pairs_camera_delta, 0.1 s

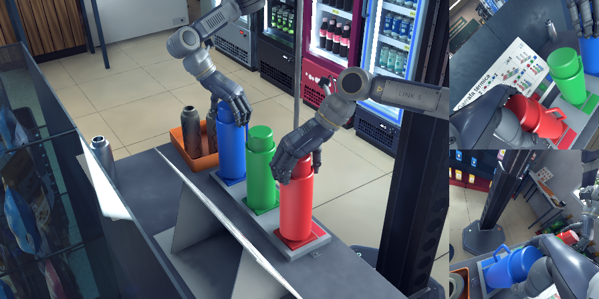R 16 -88 1265, 5 83 56, 93 16 -32, 69, tips 14 3 125, 22 87 125, 4 87 126, -12 82 122, -28 84 109. L 163 50 1047, 6 83 55, 98 -15 12, 68, tips 17 -5 124, 20 -89 125, 3 -88 125, -12 -82 121, -28 -84 109. Base. Camera 844, -6 -83 -55

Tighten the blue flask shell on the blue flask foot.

R: position x=+0 y=+0 z=+0 rotation rx=+0.8 ry=+19.5 rz=+12.6 grip=-15 thumb thumb_x=+3 thumb_y=+25 thumb_z=-1 index index_x=-1 index_y=-14 index_z=+0 middle middle_x=+0 middle_y=-8 middle_z=-1 ring ring_x=+0 ring_y=+1 ring_z=+0 | L: position x=+2 y=+2 z=+2 rotation rx=+1.4 ry=+19.9 rz=+13.0 grip=-15 thumb thumb_x=+0 thumb_y=-26 thumb_z=-2 index index_x=-1 index_y=+15 index_z=-1 middle middle_x=+1 middle_y=+8 middle_z=-1 ring ring_x=+0 ring_y=-1 ring_z=+0 | base forward=+0 left=+0 turn_left=+0.0
